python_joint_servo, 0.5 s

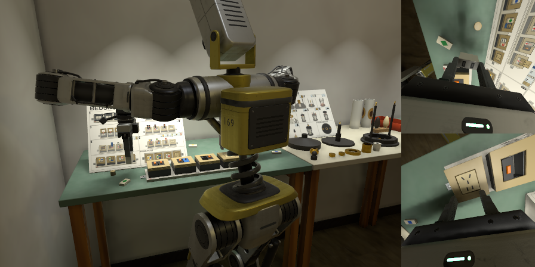R joints 101 48 -113 135 -88 73 -77, 275 -149 82, -11 4 -99, 32 95 0, 52. L joints 108 63 -116 120 92 -77 -60, 377 260 102, 0 0 -100, 91 -42 0, 44. Torso joints 422. Base. Camera -608 460 429, 85 -45 -26, -47 -88 -2
right.servo_j([1.771, 0.841, -1.981, 2.360, -1.544, 1.266, -1.349])
right.gripper.move(0.052)
left.servo_j([1.880, 1.093, -2.025, 2.087, 1.604, -1.345, -1.043])
left.gripper.move(0.044)
torso.move(0.422)
base.move(0.000, 0.000, 0.000)

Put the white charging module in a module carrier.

right.servo_j([1.789, 0.949, -1.989, 1.984, -1.480, 1.287, -1.366])
right.gripper.move(0.058)
left.servo_j([1.923, 0.762, -1.953, 2.227, 1.696, -1.314, -0.512])
left.gripper.move(0.033)
torso.move(0.421)
